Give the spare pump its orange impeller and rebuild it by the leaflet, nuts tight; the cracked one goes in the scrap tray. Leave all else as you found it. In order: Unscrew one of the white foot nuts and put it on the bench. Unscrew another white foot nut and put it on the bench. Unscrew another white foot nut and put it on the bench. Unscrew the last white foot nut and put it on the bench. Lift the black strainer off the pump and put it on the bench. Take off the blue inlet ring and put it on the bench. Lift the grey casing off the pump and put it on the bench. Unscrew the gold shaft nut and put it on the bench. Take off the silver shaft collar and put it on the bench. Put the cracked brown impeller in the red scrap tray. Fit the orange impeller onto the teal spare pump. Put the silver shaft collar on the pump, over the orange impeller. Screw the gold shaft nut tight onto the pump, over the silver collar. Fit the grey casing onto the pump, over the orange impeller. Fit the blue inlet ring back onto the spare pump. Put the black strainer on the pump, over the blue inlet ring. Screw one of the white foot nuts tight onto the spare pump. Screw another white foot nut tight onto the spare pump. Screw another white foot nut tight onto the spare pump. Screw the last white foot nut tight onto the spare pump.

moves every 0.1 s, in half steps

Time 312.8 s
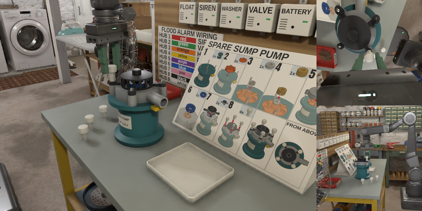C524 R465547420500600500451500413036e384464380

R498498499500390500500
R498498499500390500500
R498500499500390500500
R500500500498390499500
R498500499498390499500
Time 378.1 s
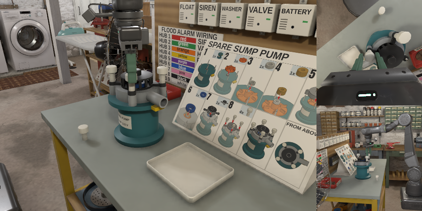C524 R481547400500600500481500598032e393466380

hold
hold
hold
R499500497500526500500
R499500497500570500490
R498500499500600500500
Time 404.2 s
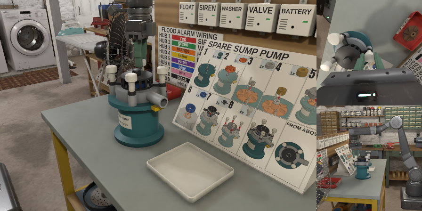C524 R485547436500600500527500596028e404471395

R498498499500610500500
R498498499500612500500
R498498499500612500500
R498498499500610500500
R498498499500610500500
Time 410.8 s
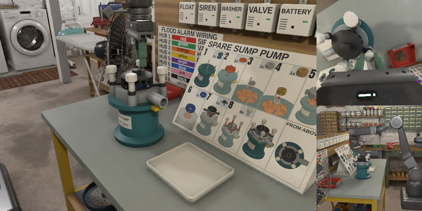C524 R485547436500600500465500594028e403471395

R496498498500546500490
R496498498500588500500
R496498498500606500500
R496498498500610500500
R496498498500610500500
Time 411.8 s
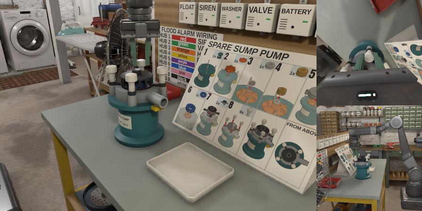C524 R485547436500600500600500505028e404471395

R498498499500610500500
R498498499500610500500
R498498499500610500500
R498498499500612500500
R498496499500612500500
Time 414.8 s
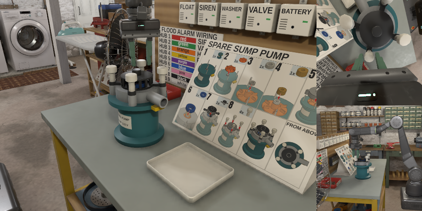C524 R485547436500600500406500465036e403471394

R498498499500388500500
R496498498500388500500
R496498498500388500500
R498498499500390500500
R498498499500390500500
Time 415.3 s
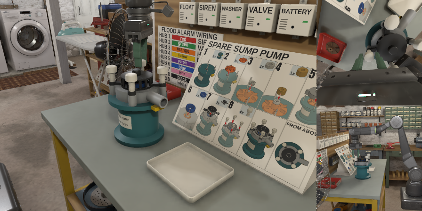C524 R485547436500600500483500402036e403471394

R498498499500396500500
R498498499500434500500
R498500499500476500500
hold
R498498499500500500483
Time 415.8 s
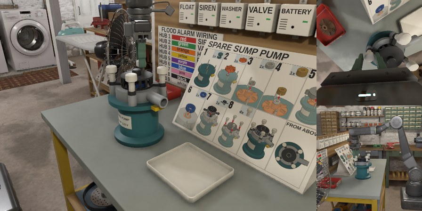C524 R485547436500600500523500403036e404471395

hold
hold
hold
R498498499500508500500
R498498499500544500500
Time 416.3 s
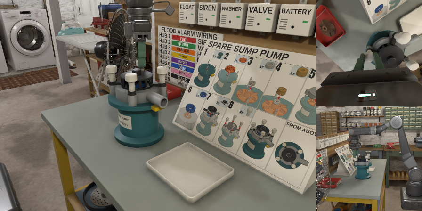C524 R485547436500600500517500401028e404471395

R498498499500582500500
R498498499500600500500
R498498499500604500500
R498498499500604500500
R498498499500604500500
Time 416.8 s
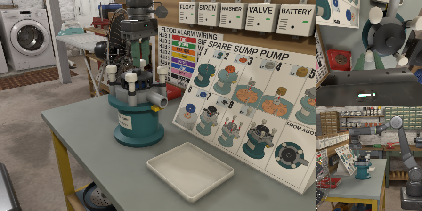C524 R485547436500600500431500428028e404471394

R498498499500604500500
R496498498500604500500
R496498498500604500500
R496498498500604500500
R496498498500604500500
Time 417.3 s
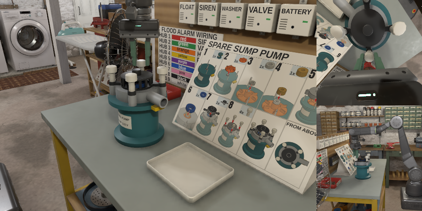C524 R485547436500600500401500516028e403471394

R496498498500602500500
R496498498500582500500
R498498499500558500500
R498498499500532500500
R498498499500514500500
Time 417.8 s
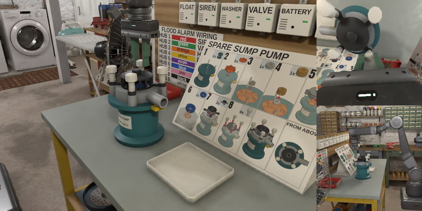C524 R485547436500600500423500564028e403471394

hold
hold
R498498499500504500511
hold
hold
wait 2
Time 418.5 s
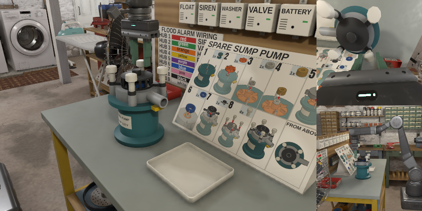C524 R485547436500600500424500565039e403471394

hold
hold
hold
R496482498
R496464498500498500500
R489452504500490500500
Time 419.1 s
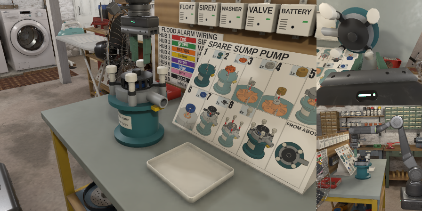C524 R485543436500600500424500565039e403471394

R479452512500476500540
R459456527500450500540
R440460538500426500540
R427462547500410500540
R422462552500404500537
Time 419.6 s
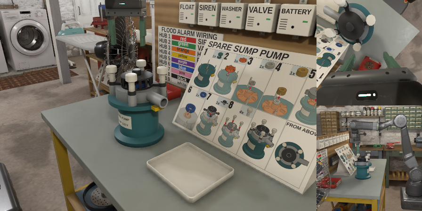C524 R475533443500600500404500527084e395468393

R426464549500410500500
R434468542499420502500
R451476530501438503500
R468484520502458501500
R484492510500480500500
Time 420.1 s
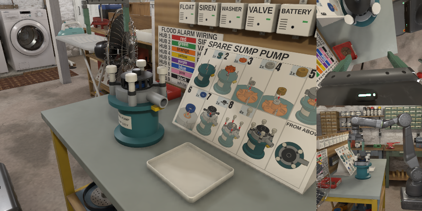C524 R458525454500600500411500454110e389467392

hold
hold
R499500497502500501500
hold
hold
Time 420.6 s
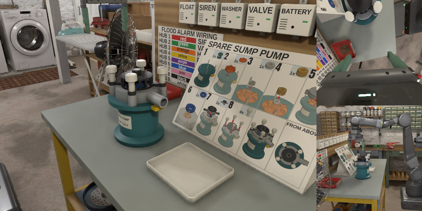C524 R457525455500600500413500451110e389467392

hold
hold
hold
hold
hold
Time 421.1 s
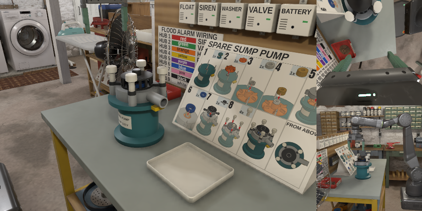C524 R457525455500600500413500451110e389467392

hold
hold
hold
hold
hold
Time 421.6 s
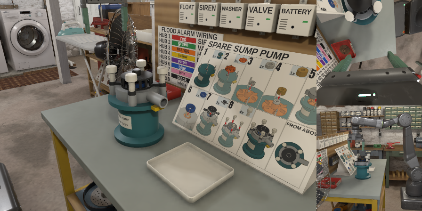C524 R457525455500600500413500451110e389467392

done
